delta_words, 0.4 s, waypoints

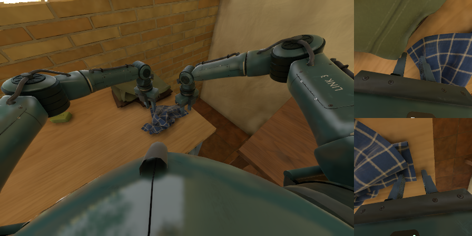R 48 476 424, 1 100 0, 78 -1 63, 40. L -141 466 438, 2 100 -3, 91 -3 -40, 30. Base. Head -8 52. Camera 493, 0 79 62, 100 0 0

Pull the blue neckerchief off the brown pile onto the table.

R down 4 near 2 tipleft 1 L left 2 down 9 away 2 tipaway 1 ccw 1 B500500500
